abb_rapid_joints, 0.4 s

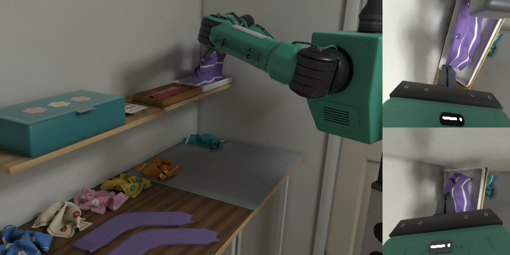R joints 68 8 -24 69 18 -87 -97, 872 -186 457, 70 2 -72, -64 -42 -64, 2. L joints 102 1 -95 60 63 -77 -4, 818 -41 458, 66 12 -74, -67 -35 -66, 2. Torso joints 739. Base. Camera -526 1200 689, 72 -63 -30, -65 -76 3
T_ROB_R: MoveAbsJ [68.1,8.5,-23.7,68.6,17.7,-87.2,-96.7], vmax, fine, tool0;
T_ROB_R: g_MoveTo 2.3;
T_ROB_L: MoveAbsJ [102.0,1.4,-95.4,60.1,62.6,-76.6,-4.3], vmax, fine, tool0;
T_ROB_L: g_MoveTo 2.3;
Set_torso [738.7];
Set_base [0.0,0.0,0.0];

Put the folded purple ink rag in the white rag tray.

T_ROB_R: MoveAbsJ [68.6,7.3,-24.4,63.6,17.2,-83.0,-97.0], vmax, fine, tool0;
T_ROB_R: g_MoveTo 0.0;
T_ROB_L: MoveAbsJ [100.0,0.7,-95.7,56.2,61.6,-74.0,-6.3], vmax, fine, tool0;
T_ROB_L: g_MoveTo 1.8;
Set_base [0.0,-0.1,0.0];
